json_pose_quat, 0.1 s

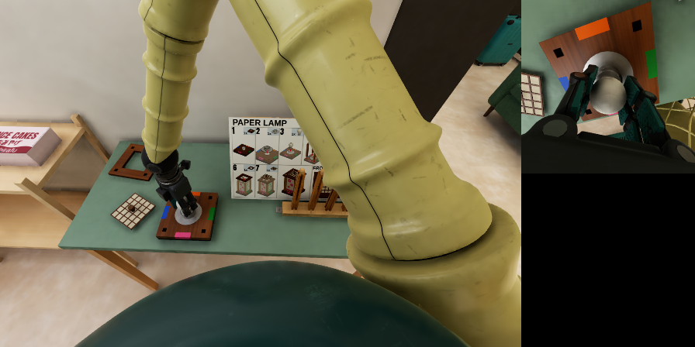R 565 123 86, -1 0 -100, -77 -64 1, 41. Base. Head -15 52. Camera 123 -19 745, 60 -16 -78, -25 -97 0
{"arm": {"position": [0.565, 0.123, 0.086], "rotation": [0.002, 0.905, -0.426, -0.002], "gripper": 0.041}, "base": [0.000, 0.000, 0.000], "head": [-0.257, 0.901]}

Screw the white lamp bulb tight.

{"arm": {"rotation": [0.002, 0.907, -0.422, -0.003], "gripper": 0.058}}
